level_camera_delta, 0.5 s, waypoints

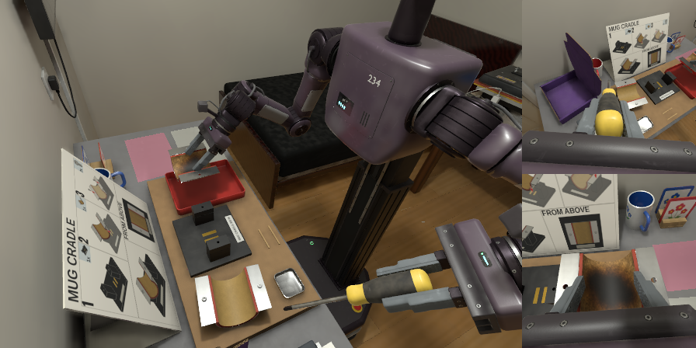R -155 566 677, -63 72 -31, -44 0 90, 71. L 192 347 182, -78 62 8, 10 0 99, 29. Base. Camera 735, 5 67 74, 100 -8 0

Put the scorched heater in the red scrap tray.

R496526511500500500508 L499499501500500500471 B500500500
